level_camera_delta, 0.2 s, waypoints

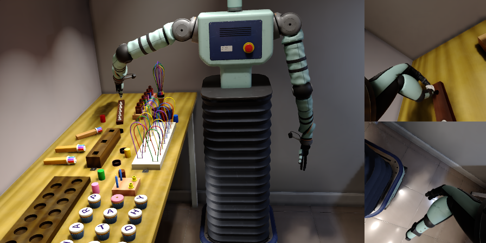R 561 1033 1859, -31 70 -64, 34 72 61, 81, tips 13 -10 103, 18 89 104, 3 90 105. L -408 712 2244, 0 100 0, 43 0 -90, 1, tips 13 -29 104, 14 -49 105, 6 -37 56. Base. Camera 1588, -2 37 93, 100 6 0

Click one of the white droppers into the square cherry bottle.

R500500500t500500500i500500500m500500500 L519465506500517500499t501491497i501509497m500500498 B500500500
